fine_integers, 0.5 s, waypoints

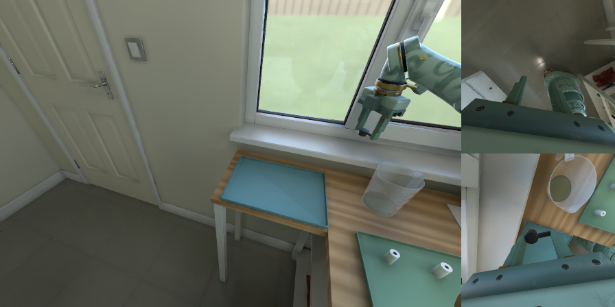R 465 -636 250, 0 0 -100, -98 19 0, 49. L 401 402 227, 0 1 -100, -1 -100 -1, 46. Base. Head -24 37. Camera 168 -37 553, 73 -33 -60, -41 -91 0
46475,-63593,25041,-19988,24210,1,4946,40148,40200,22690,-31357,85,-54,4587,0,0,0,-4209,6477

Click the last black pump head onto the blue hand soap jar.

46473,-63504,25101,-20032,24193,-15,3974,40124,40275,22670,-31365,85,-73,4587,-5612,-3091,-2151,-4196,6476
